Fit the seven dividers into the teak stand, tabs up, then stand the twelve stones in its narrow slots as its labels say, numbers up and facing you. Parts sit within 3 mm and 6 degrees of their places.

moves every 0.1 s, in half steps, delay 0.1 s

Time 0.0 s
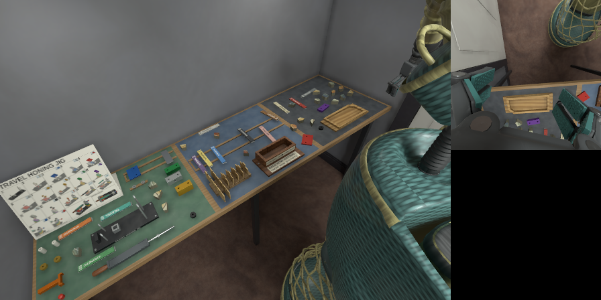C545 R694667488500600501402500482112e635537411

hold
B499500502
B496500508
B493500517
R498498498 B489500527
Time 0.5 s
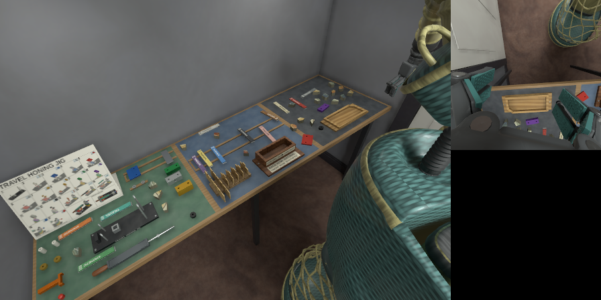C545 R692667488500600501402500481112e634537411

R496498499 B486500535
B482499543
B479499550
R498500500 B476499556
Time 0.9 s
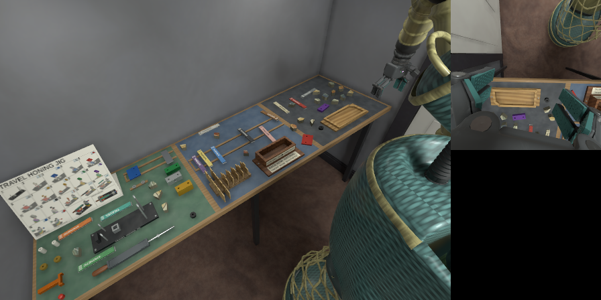C545 R674667490500600500405500470112e627537407

R498498500 B474498562
B471498568
B469498572
R498500498 B468498576
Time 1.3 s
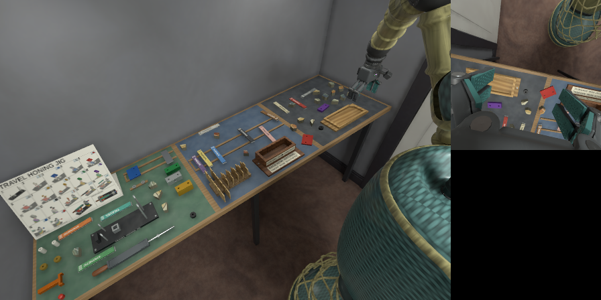C545 R644667488500600500412500452112e614537398

B467497579
B465497581
B465497581
B465497582
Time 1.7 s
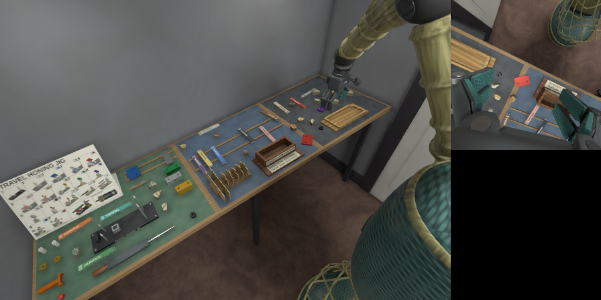C545 R607667477500600500426500432112e600537382

B465497581
B466497579
B467497577
B469498573
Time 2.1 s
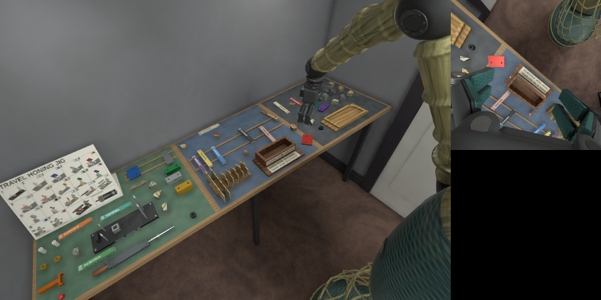C545 R575667457500600500445500416112e590537363

B471498568
R502500500 B473498564
B475498559
B478498552
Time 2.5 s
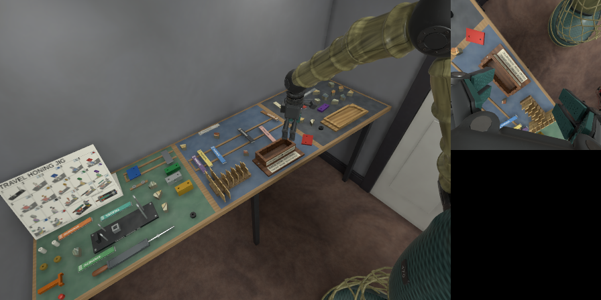C545 R552667434500600500463500407112e586537346

B481499545
R502500502 B484499537
B487499530
B491499522
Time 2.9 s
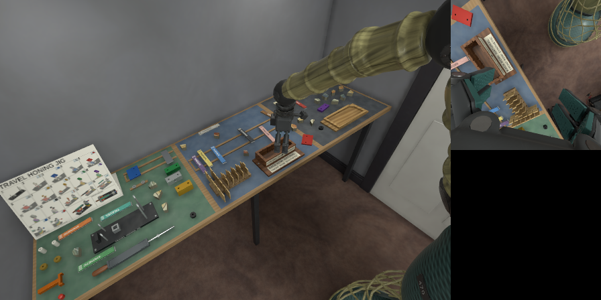C545 R541667418500600500475500403112e586537334

R500500500 B495499513
R502500502
hold
hold
